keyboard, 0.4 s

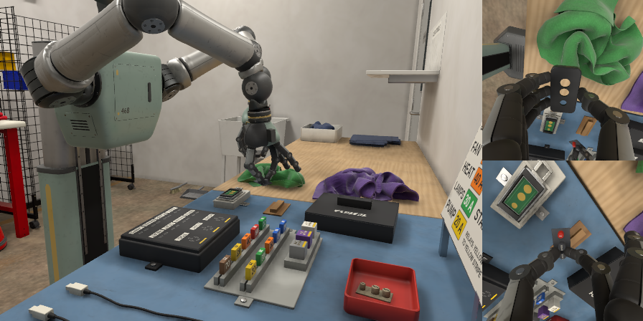R 64 233 922, 10 99 5, 86 -12 49, 4, tips 0 -13 145, 23 92 138, 0 9 146, -23 94 136. L 46 208 1147, -4 100 1, 98 4 -21, 36, tips 0 29 145, 23 -24 146, 0 -24 146, -23 -24 146. Base. Camera 324, 0 20 98, 100 -1 0

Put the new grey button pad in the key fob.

R> a11 r8 w6 q16 x4 index 0 -2 1 ring 0 2 -2 L> x15
